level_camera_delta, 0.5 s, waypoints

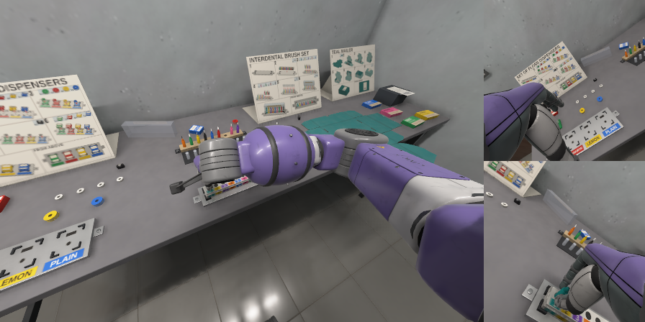R -103 384 295, -4 100 5, -42 -6 91, 4, tips 15 33 124, 16 58 126, 7 45 63, -10 43 55. L -439 118 6, 0 100 0, 43 0 -90, 96, tips 15 12 123, 21 -106 124, 4 -106 125, -13 -107 122. Base. Head -25 45. Camera 440, 0 70 71, 100 0 0

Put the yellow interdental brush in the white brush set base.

R488440537499500500511t500493500i499509499m500499508r500497509 B500500500 E500500
